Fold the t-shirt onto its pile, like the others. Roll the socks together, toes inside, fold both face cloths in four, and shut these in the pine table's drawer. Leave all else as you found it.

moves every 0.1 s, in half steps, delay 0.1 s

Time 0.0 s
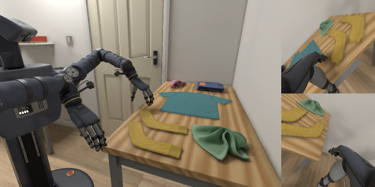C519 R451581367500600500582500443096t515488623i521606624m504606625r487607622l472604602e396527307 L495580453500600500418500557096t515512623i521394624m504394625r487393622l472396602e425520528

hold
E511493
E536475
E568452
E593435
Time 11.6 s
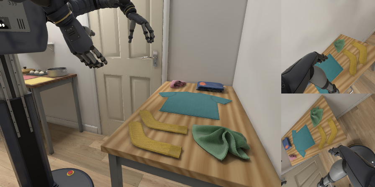C519 R459503393525526593531589467096t515488623i521606624m504606625r487607622l472604602e388468297 L495498452500600500418500557096t515512623i521394624m504394625r487393622l472396602e425438528

R497442550598528534500
R479422561595512531500
R474406552592506530500
R480400528594508529500
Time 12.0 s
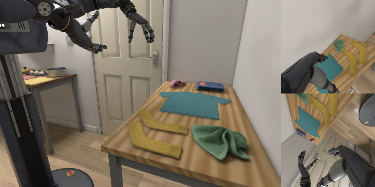C519 R458486404544469584504594533096t515488623i521606624m504606625r487607622l472604602e383485297 L495498452500600500418500557096t515512623i521394624m504394625r487393622l472396602e425438528

R491402496595510531500
R499410465595512533500
R508422436594514535500
R515442413593516538500
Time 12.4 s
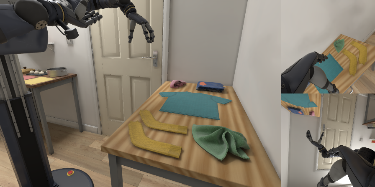C519 R458465399563435543490548587096t515488623i521606624m504606625r487607622l472604602e377506304 L495498453500600500418500557096t515512623i521394624m504394625r487393622l472396602e425438528

R518468396593516540500
R517494382591516540500
R514522372590518543500
R507548370586518544500
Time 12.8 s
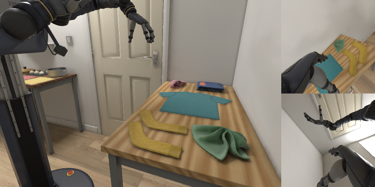C519 R463461372585449490498478598096t515488623i521606624m504606625r487607622l472604602e364525315 L495498453500600500418500557096t515512623i521394624m504394625r487393622l472396602e425438528

R500572374583518542500e426562571
R490592381581518543500e422558582
R478610394577518542500e421546578
R466620408573518541500e420534573
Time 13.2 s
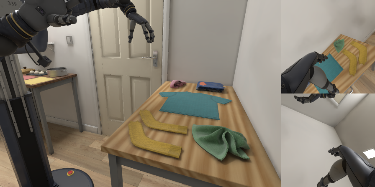C519 R463480344592497461526428565096t515488623i521606624m504606625r487607622l472604602e348538328 L495498452500600500418500557096t515512623i521394624m504394625r487393622l472396602e425438528

R453626421570516540500e422526572
R441630431566516541500e423516568
R431628435561520544500
R427616441553524544500
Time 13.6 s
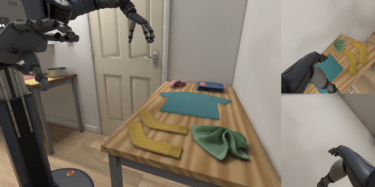C519 R451511327580547462556419518096t515488623i521606624m504606625r487607622l472604602e330543342 L495498452500600500418500557096t515512623i521394624m504394625r487393622l472396602e425438528

R424598447542526543500
R425584458535526540500e459496519
R425572466532524535500e464494512
R424564470529524532500e466494511
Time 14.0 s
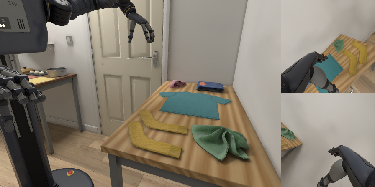C519 R434534317553579470578440482096t515488623i521606624m504606625r487607622l472604602e318542348 L495498453500600500418500557096t515512623i521394624m504394625r487393622l472396602e425438528

R426554476527522530500e470494510
R431546483524520527500e475492509
R437540488521520524500e477494508
R444534492518518520500e479494506
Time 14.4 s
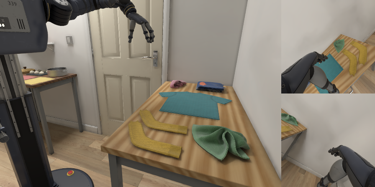C519 R417546313531593481584464459096t515488623i521606624m504606625r487607622l472604602e311541351 L495497452500600500418500557096t515512623i521394624m504394625r487393622l472396602e425438528

R451526494515514517500
R460520496512512515500
R468514496509510512500
R477510498506508507500
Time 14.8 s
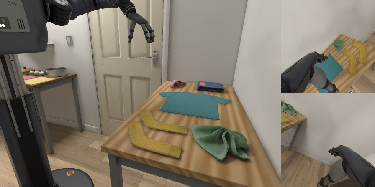C519 R406551312517598489582479447096t515488623i521606624m504606625r487607622l472604602e307540352 L495498452500600500418500557096t515512623i521394624m504394625r487393622l472396602e425438528

R485506500503504505500
hold
hold
hold
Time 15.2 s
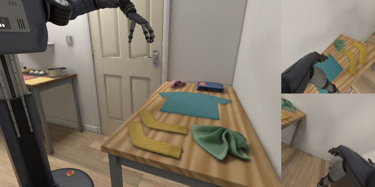C519 R403553312514599490581483444096t515488623i521606624m504606625r487607622l472604602e306539353 L495498453500600500418500557096t515512623i521394624m504394625r487393622l472396602e425438528

L488526478499500498500
L475554459497500497500
L470564450497500495500
L470562450497500495500
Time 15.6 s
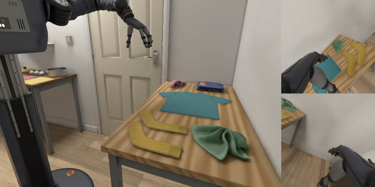C519 R403553312514599490581483444096t515488623i521606624m504606625r487607622l472604602e306539353 L492505447502600499418502556096t515512623i521394624m504394625r487393622l472396602e428439528

L470562450497500495500
L471562452497500495500
L470562450497500495500
L470562450497500495500
